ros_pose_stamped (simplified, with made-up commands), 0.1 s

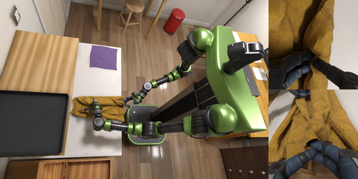R 387 -37 827, 80 26 -54, 9 -94 -33, 0, tips 0 -2 140, 12 3 144, -12 4 144. L 631 -29 835, 17 -57 -80, 1 -81 58, 0, tips 0 6 141, 12 -8 144, -12 -7 144. Base. Camera 629 365 2041, -24 -40 -89, -97 3 25
right_pose: {position: {x: 0.3875, y: -0.0370, z: 0.8267}, orientation: {x: -0.876, y: 0.038, z: -0.450, w: 0.169}}
right_gripper: {position: 0.0000}
right_thumb: {thumb_x: 0.0000, thumb_y: -0.0019, thumb_z: 0.1404}
right_index: {index_x: 0.0115, index_y: 0.0033, index_z: 0.1438}
right_middle: {middle_x: -0.0115, middle_y: 0.0042, middle_z: 0.1441}
left_pose: {position: {x: 0.6309, y: -0.0290, z: 0.8354}, orientation: {x: 0.949, y: 0.030, z: 0.082, w: 0.303}}
left_gripper: {position: 0.0000}
left_thumb: {thumb_x: 0.0000, thumb_y: 0.0060, thumb_z: 0.1414}
left_index: {index_x: 0.0115, index_y: -0.0075, index_z: 0.1442}
left_middle: {middle_x: -0.0115, middle_y: -0.0066, middle_z: 0.1438}
base: {forward: 0.0000, left: 0.0000, turn_left: 0.000}

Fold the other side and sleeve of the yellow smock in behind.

right_pose: {position: {x: 0.3877, y: -0.0359, z: 0.8242}, orientation: {x: -0.871, y: 0.085, z: -0.441, w: 0.200}}
right_thumb: {thumb_x: 0.0000, thumb_y: 0.0160, thumb_z: 0.1294}
right_index: {index_x: 0.0115, index_y: -0.0130, index_z: 0.1347}
right_middle: {middle_x: -0.0115, middle_y: -0.0117, middle_z: 0.1357}
left_pose: {position: {x: 0.6305, y: -0.0299, z: 0.8356}, orientation: {x: 0.949, y: 0.030, z: 0.082, w: 0.303}}
left_gripper: {position: 0.0005}
left_thumb: {thumb_x: 0.0000, thumb_y: 0.0060, thumb_z: 0.1424}
left_index: {index_x: 0.0115, index_y: -0.0065, index_z: 0.1442}
left_middle: {middle_x: -0.0115, middle_y: -0.0076, middle_z: 0.1438}
base: {forward: 0.0001, left: 0.0000, turn_left: 0.000}
